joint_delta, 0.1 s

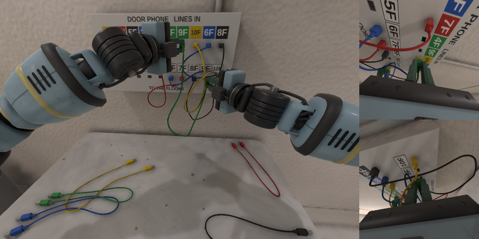R joints 124 37 -81 99 13 -37 -14, 719 -74 1062, 89 46 -1, -1 0 -100, 12. L joints 125 25 -65 89 -146 40 139, 723 20 1167, 85 -53 1, 0 1 100, 12. Torso joints 282. Base. Head 2 31. Camera 241 3 1206, 86 3 -51, 3 -100 0

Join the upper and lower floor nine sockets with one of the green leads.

R500500500500500500500488 L500500500500500500500488 B500500500
